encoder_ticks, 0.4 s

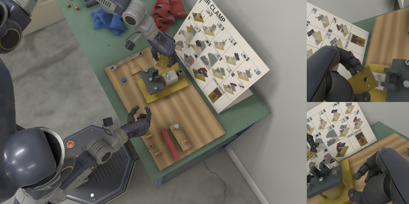R joints -18 -39 0 121 -12 -15 85, 373 -88 139, 50 73 -47, 83 -57 0, 10, tips 15 29 124, 15 64 125, 6 43 74, -10 40 66, -21 39 59. L joints 29 97 -116 85 102 -27 -3, 541 37 175, 1 -2 -100, -59 80 -2, 40, tips 15 -18 124, 24 -74 125, 7 -74 125, -10 -41 58, -22 -41 52. Torso joints 696. Base. Camera 267 -411 1049, 16 33 -93, 88 -48 -2
1841,1603,2048,3427,1915,1883,3010,10,15,29,124,15,64,125,6,43,74,-10,40,66,-21,39,59,2374,3149,730,3011,3210,1742,2015,40,15,-18,124,24,-74,125,7,-74,125,-10,-41,58,-22,-41,52,696,0,0,2048

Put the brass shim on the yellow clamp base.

1841,1603,2048,3425,1915,1885,3011,10,15,30,124,15,64,125,6,43,74,-10,40,65,-21,39,59,2325,2955,946,2778,3346,1453,1446,25,16,-26,123,23,-69,125,6,-70,125,-10,-41,58,-21,-40,53,696,0,0,2048
